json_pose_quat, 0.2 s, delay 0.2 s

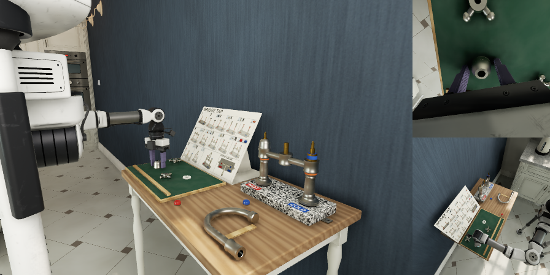R 755 207 27, -1 0 -100, 0 -100 0, 53. Base. Camera -14 -577 372, 81 55 -20, 56 -83 -1
{"arm": {"position": [0.755, 0.207, 0.027], "rotation": [0.002, 1.000, 0.000, -0.005], "gripper": 0.053}, "base": [0.000, 0.000, 0.000]}

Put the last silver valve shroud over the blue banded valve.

{"arm": {"position": [0.755, 0.207, 0.026], "rotation": [0.000, 1.000, 0.000, -0.006], "gripper": 0.013}}
